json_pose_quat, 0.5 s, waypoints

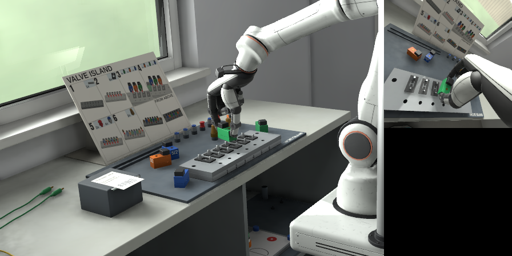R 502 -16 102, 0 -2 -100, 95 -31 1, 30, tips 21 32 176, 22 102 178, 9 64 90, -15 60 80, -31 59 72. Base. Camera -564 1422 656, 61 -74 -29, -78 -62 -8
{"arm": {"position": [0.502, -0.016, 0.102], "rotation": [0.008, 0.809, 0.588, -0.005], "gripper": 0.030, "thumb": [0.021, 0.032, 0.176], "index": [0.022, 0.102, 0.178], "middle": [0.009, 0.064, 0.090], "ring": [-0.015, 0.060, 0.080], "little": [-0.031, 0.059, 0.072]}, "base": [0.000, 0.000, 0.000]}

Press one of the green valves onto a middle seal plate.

{"arm": {"position": [0.506, 0.003, 0.093], "rotation": [0.007, 0.707, 0.707, 0.003], "gripper": 0.015, "thumb": [0.025, 0.071, 0.164], "index": [0.027, 0.064, 0.166], "little": [-0.030, 0.059, 0.072]}}
